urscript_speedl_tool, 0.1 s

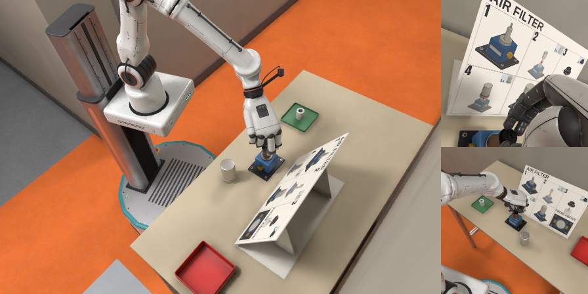R 78 966 731, -3 100 0, 32 1 -95, 19, tips 22 47 176, 34 86 177, 8 89 178, -14 60 80, -31 59 72. Base. Camera 1103, -7 80 60, 100 9 0

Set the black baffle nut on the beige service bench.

speedl(in_tool([-0.002, 0.001, -0.016, 0.00, 0.00, -0.41]), a=5)
rq_move(248)
set_thumb([0.000, 0.000, 0.000])
set_index([0.000, 0.000, 0.000])
set_middle([0.000, 0.000, 0.000])
set_ring([0.000, 0.000, 0.000])
set_little([0.000, 0.000, 0.000])
set_base([0.000, 0.000, 0.00])
